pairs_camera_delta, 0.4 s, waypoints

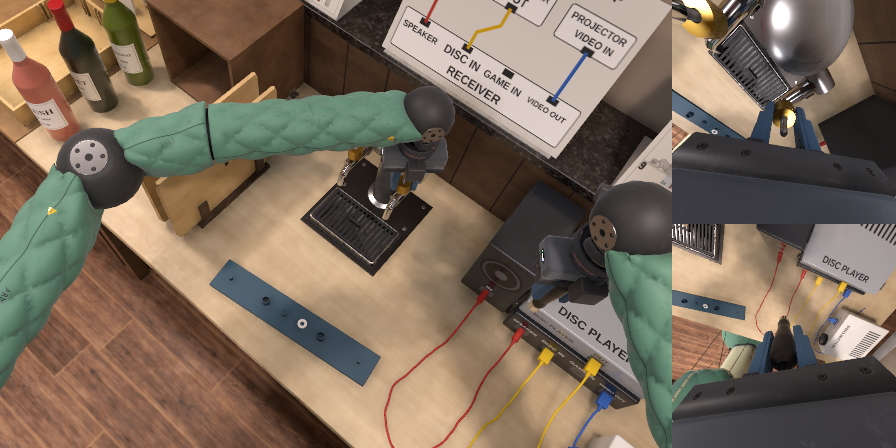R 299 94 738, -6 46 89, 99 12 1, 26. L 132 -79 1033, -6 46 89, 100 1 6, 27. Base. Camera 1073, 6 -45 -89

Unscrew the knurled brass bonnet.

R: position x=+0 y=+0 z=+0 rotation rx=+0.2 ry=+0.0 rz=+0.2 grip=-26 | L: position x=+0 y=+0 z=+0 rotation rx=+3.7 ry=-23.4 rz=-45.8 grip=-27 | base forward=+0 left=-1 turn_left=+0.0
